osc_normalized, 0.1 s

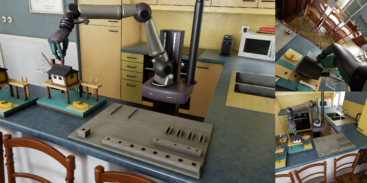R 518 -356 253, 1 0 -100, 100 -2 1, 0, tips 17 46 123, 25 51 126, 6 50 126, -10 43 56, -22 41 51. Base. Camera 1315 393 496, -85 -37 -36, -41 91 3

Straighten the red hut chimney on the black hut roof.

[0.003, -0.003, 0.010, 0.000, 0.000, 0.000, 1.00, 0.000, 0.000, 0.000, 0.000, 0.000, 0.000, 0.000, 0.000, 0.000, 0.000, 0.000, 0.000, 0.000, 0.000, 0.000, 0.000, 0.000, 0.000]
